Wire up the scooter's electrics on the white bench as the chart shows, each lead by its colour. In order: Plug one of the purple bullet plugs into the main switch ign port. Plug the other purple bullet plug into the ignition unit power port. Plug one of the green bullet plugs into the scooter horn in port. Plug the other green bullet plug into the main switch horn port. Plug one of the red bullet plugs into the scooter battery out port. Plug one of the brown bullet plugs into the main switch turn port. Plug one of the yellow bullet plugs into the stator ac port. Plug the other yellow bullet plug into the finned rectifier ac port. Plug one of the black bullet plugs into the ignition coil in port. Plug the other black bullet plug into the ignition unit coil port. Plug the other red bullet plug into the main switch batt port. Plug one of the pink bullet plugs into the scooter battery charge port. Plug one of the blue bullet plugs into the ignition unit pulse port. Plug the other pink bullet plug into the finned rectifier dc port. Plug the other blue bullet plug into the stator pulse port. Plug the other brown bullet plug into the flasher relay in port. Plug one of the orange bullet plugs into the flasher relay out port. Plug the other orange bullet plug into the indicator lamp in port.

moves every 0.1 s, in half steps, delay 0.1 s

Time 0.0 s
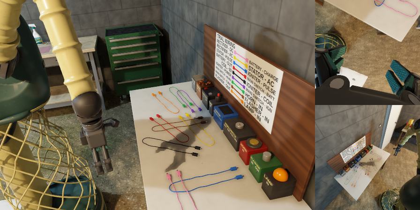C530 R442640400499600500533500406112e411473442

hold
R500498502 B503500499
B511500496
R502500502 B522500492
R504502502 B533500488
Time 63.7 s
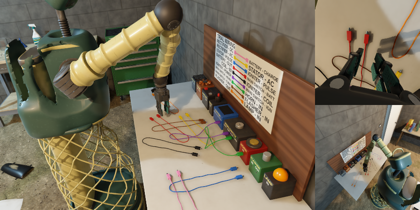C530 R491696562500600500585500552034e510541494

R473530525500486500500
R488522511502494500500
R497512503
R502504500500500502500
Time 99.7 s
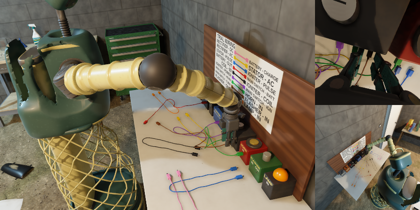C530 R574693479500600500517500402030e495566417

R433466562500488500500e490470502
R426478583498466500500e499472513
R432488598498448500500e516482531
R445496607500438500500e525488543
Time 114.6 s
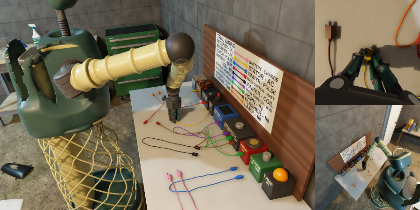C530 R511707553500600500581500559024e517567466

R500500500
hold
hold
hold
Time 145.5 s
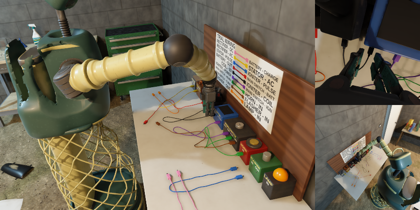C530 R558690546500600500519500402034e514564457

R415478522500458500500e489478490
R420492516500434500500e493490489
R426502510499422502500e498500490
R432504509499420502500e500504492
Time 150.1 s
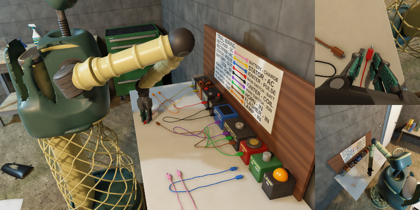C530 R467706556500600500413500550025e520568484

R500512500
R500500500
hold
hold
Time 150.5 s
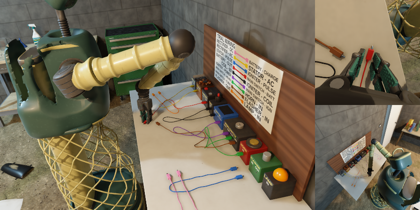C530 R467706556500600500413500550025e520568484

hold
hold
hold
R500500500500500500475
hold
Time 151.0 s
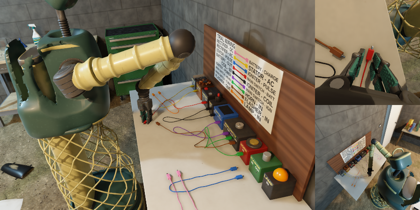C530 R467707556500600500413500550024e520568484

hold
hold
R498496500
R498480500
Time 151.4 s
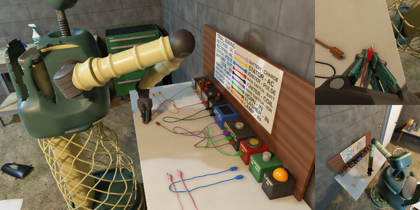C530 R467706556500600500413500550013e520568484

R500460500500502500500
R500432500500518500500e480446472
R498406500500536500500e472436455
R498388500500550500500e463422445
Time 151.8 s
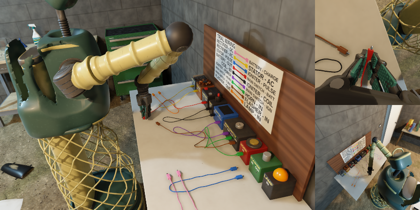C530 R467692556500600500421500561013e516556478

R498380500500560500500e455416443
R498376500498566500500e448414441
R499376496499572502500e441416437
R511382487500576502500e435424422
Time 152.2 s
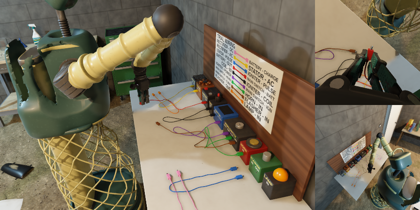C530 R467665556500600500459500591013e504538465

R526390473500576502500e429436409
R544408456499576502500e431454398
R560426445498578500500e434472393
R571442439498578500500
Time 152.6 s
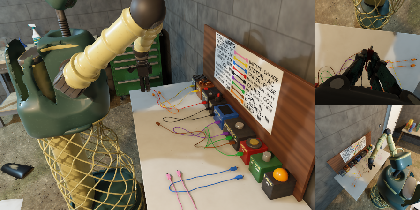C530 R476644547500600501516500599013e489527443

R574454434498578500500
R576466435498578499500e445494423
R581480436498578499500
R586498439498578500500
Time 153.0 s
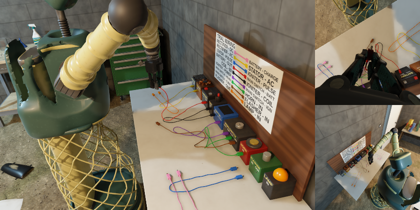C530 R492637533500600501568500573013e477527425

R589512442498578500500e480506468
R588526447498580499500e491508482
R586536449498580499500e500506494
R587544451498578499500e508508498
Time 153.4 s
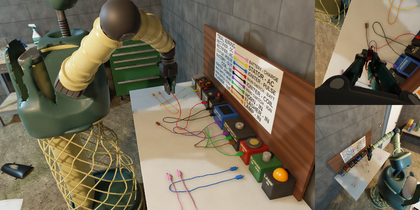C530 R511642521499600500598501522013e474529420

R587546451498578499500e514508505
R587552453500578498500e517510510
R586560456500578498500e525512516
R581576461498578499500e536516528
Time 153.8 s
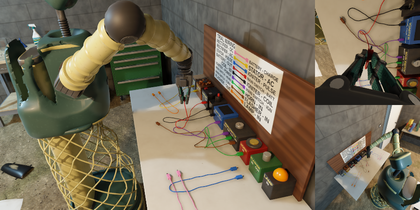C530 R529653510499600501593501464013e478532422

R575588469498578499500e547520540
R565602479500576498500e555526548
R557612488500572498500e562532557
R556614494500568498500e565542562
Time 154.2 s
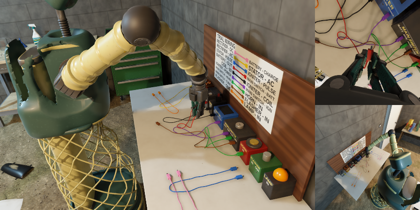C530 R543675505499600500559501419013e490538432

R561608497500564498500e563546560
R568588501500554498500e557550556
R573568504500544498500e549550545
R566542506500526498500e535542532
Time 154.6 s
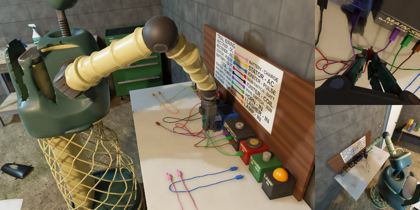C530 R558694505499600500522500402013e503549443

R553524505500510498500e524530521
R532510504e513518511
R513504503e506508507
R506500500500500498500e501500504
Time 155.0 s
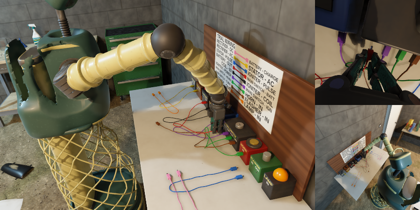C530 R566697506499600500517500402013e506554446

R502500501e500500502
Re500500498
R500500500
hold
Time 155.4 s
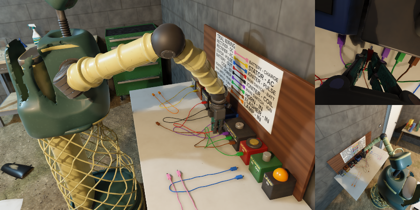C530 R566697506500600500517500402013e507554446

hold
R500500502
R503500505
R506498507
R508498506
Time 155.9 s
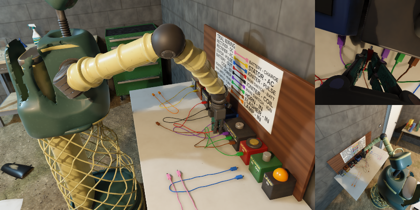C530 R567697507500600500517500402013e507554447

R509498504
R511500503
R511500503
R513498503
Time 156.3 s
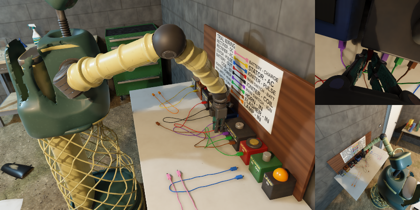C530 R569697508499600500517500402013e508555448

R513498503
R515498502
R517498504
R519498503
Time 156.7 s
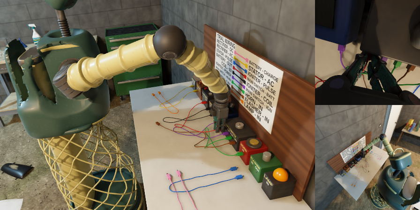C530 R571697508499600500517500402013e508556448

R500500500500500500500
R500500500500500498500
hold
hold
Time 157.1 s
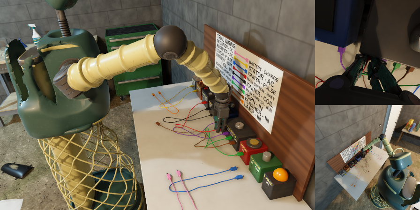C530 R571697508499600500517500402013e508555449

hold
hold
R498498500501500498500
hold
R496498501
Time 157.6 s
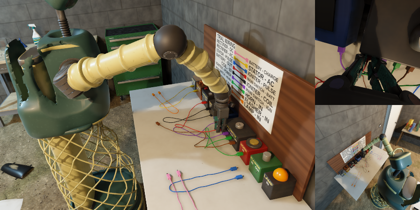C530 R571697508500600500518500402013e508555448

hold
hold
R498498500
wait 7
R498498500500500500517
hold
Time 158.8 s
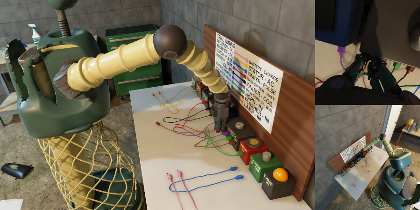C530 R571697508500600500518500402013e508555448

hold
hold
R500496500
R495480497
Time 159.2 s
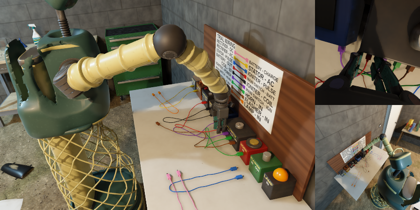C530 R571697508500600500518500402030e508555448

R484464487498500500504
R467458459
R452462432500492500500e451468428
R437476413500470500500e442482401
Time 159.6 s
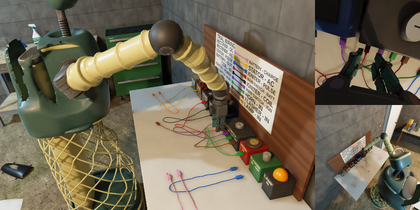C530 R566690502500600499518499402034e500548439

R428492403500448500500
R422502404500434502500
R417510410499426502500e430514396
R419512415498424500500e430520402
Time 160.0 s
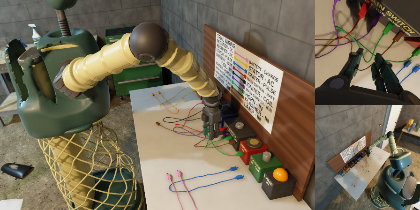C530 R550688481500600501556500417034e485548416

R422514419498422500500e427524407
R424514418498422500500e422526410
R423516416498422500500e416530412
R421514415498422500500e406532414
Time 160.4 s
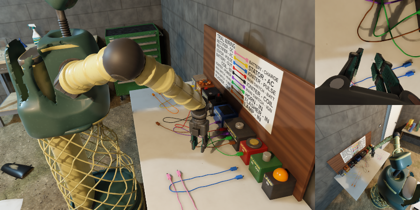C530 R532691463501600501593500462034e467554395

R421516415498426500500e401534420
R424520420496438501500e406534431
R435524432496450501500
R455530454499466502500
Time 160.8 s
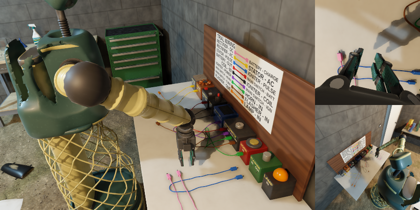C530 R515695445501600501599499512034e446561380

R474532471499482502500
R488524486e499514494
R497512497498498500500e501508498
hold
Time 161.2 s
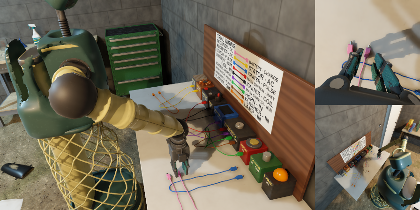C530 R510701440500600500597500525034e444564378

R498502500
hold
hold
R500498500500500500492
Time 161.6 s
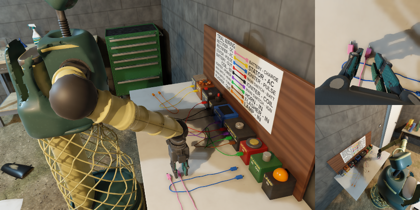C530 R510702440500600500597500525034e444564378

R500500500
R497504497500502500500
R497508495
R497508497
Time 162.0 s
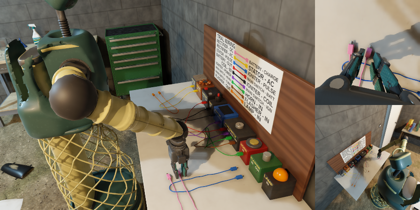C530 R510703439500600500597500524026e444565378

R498510500
R500510500
R500510500
R498508500e501510498
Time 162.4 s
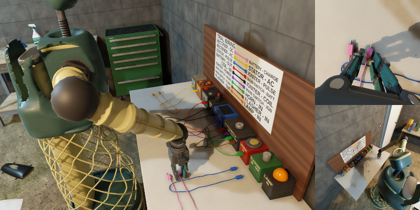C530 R510705439500600500597500524026e445566378

hold
R500500502
hold
hold
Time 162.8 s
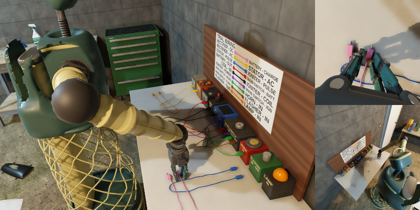C530 R510706439500600500597500524026e445567377

R500500500500500500474
hold
hold
hold
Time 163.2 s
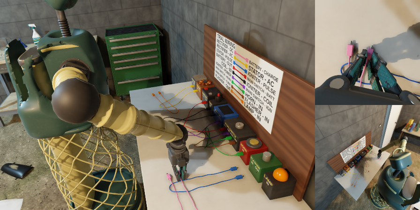C530 R510706439500600500597500524013e445567377

R500494502
R500476502
R499452502500504500500e480470501
R498422507500510500500e468454502
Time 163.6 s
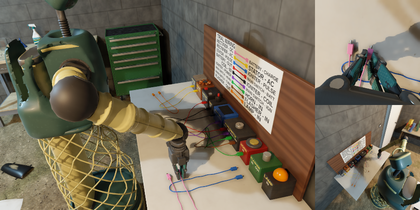C530 R510701439500600500597500523013e443563377

R502400514498516500500e468438510
R505388530498522500500e476432519
R507388552500524502500e488434526
R512396571500526502500e509438535
